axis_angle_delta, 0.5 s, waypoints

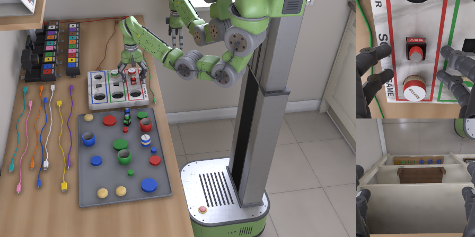R 188 -543 -4, 0 0 -100, 0 100 0, 126, tips 18 -74 147, 18 74 147, -18 74 147, -18 -74 147. L 450 -159 50, 0 0 -100, 100 1 0, 61, tips 19 39 147, 18 -38 147, -18 -38 146, -18 38 146. Base. Camera 546 1385 1157, -15 -74 -66, -98 17 3

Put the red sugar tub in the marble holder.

right position: 0.0 0.0 0.0; rotation: -0.86 -0.51 -0.01 0.1
left position: -0.5 5.2 2.9; rotation: 0.02 -0.01 1.00 21.4; gripper: 6.1; thumb: 0.0 0.1 0.0; index: 0.0 0.0 0.0; middle: 0.0 0.0 0.0; ring: 0.0 0.0 0.0
base: 0.0 0.0 0.0
